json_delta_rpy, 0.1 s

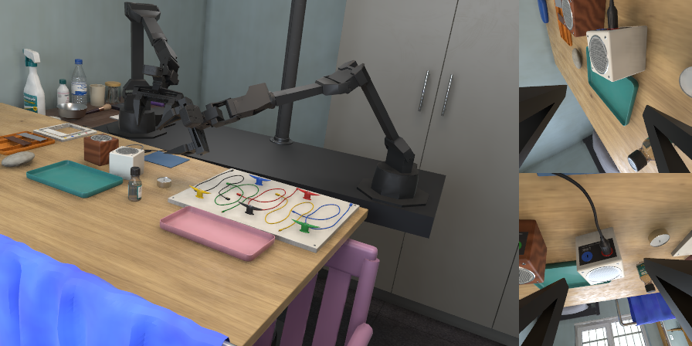R 366 -200 125, 63 12 -77, -19 98 0, 66. L 466 -85 125, 28 -82 -51, 24 57 -78, 66. Camera 1532 618 515, -87 -35 -34, -40 91 11

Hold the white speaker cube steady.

{"right": {"position": {"x": -0.9, "y": -0.5, "z": 0.3}, "rotation": {"roll": 0.0, "pitch": 0.1, "yaw": -0.1}}, "left": {"position": {"x": -1.0, "y": 1.1, "z": 0.2}}}
